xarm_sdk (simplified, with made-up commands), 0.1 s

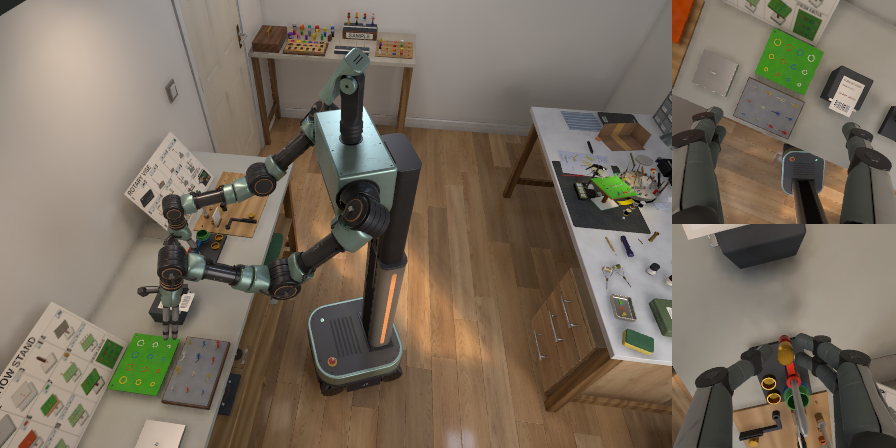R 667 -145 138, 10 2 -99, 85 -52 8, 24, tips 0 -21 145, 12 20 147, -12 20 146. L 655 238 323, 29 0 -96, 0 -100 0, 126, tips 0 75 145, 12 -74 147, -12 -74 147. Base. Camera 324 923 1384, -16 -64 -75, -97 24 0
right.set_servo_cartesian([667.2, -145.3, 137.7, 175.7, -3.8, 58.8])
right.set_gripper_position(162)
right.move_thumb(0.0, -21.1, 145.2)
right.move_index(11.5, 20.1, 146.5)
right.move_middle(-11.5, 20.0, 146.5)
left.set_servo_cartesian([654.7, 238.1, 323.5, 180.0, -17.1, 0.1])
left.set_gripper_position(850)
left.move_thumb(0.0, 75.1, 145.4)
left.move_index(11.5, -74.1, 146.5)
left.move_middle(-11.5, -74.1, 146.5)
base.move(0.0, 0.0, 0.0)

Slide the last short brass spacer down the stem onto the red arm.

right.set_servo_cartesian([667.0, -145.4, 139.3, 175.6, -3.8, 58.8])
right.set_gripper_position(163)
right.move_thumb(0.0, -22.0, 145.2)
right.move_middle(-11.5, 20.1, 146.4)
left.set_servo_cartesian([654.7, 238.0, 323.4, 180.0, -17.1, 0.0])
base.move(0.1, 0.1, 0.0)
